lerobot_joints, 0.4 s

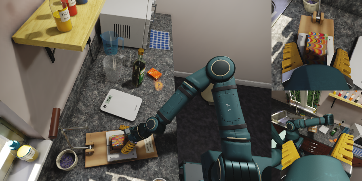R joints -13 -7 -7 109 51 90 57, 348 -83 1442, -21 93 -31, 87 32 38, 87. L joints -4 61 -86 137 156 26 88, 180 604 998, -17 71 -68, 98 22 -1, 79. Torso joints 183. Camera -76 570 1773, 59 0 -81, 10 -99 7
{"right_j1.pos": -12.8, "right_j2.pos": -7.1, "right_j3.pos": -6.7, "right_j4.pos": 108.8, "right_j5.pos": 50.5, "right_j6.pos": 89.7, "right_j7.pos": 57.4, "right_grip.pos": 100, "left_j1.pos": -3.8, "left_j2.pos": 60.6, "left_j3.pos": -86.3, "left_j4.pos": 137.2, "left_j5.pos": 155.9, "left_j6.pos": 25.5, "left_j7.pos": 88.1, "left_grip.pos": 91, "t1.pos": 183.0}

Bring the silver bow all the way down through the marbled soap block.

{"right_j1.pos": -12.8, "right_j2.pos": -7.1, "right_j3.pos": -6.6, "right_j4.pos": 108.7, "right_j5.pos": 50.5, "right_j6.pos": 89.8, "right_j7.pos": 57.5, "right_grip.pos": 100, "left_j1.pos": -12.4, "left_j2.pos": 55.1, "left_j3.pos": -99.1, "left_j4.pos": 135.9, "left_j5.pos": 133.9, "left_j6.pos": 18.7, "left_j7.pos": 88.0, "left_grip.pos": 87, "t1.pos": 182.4}
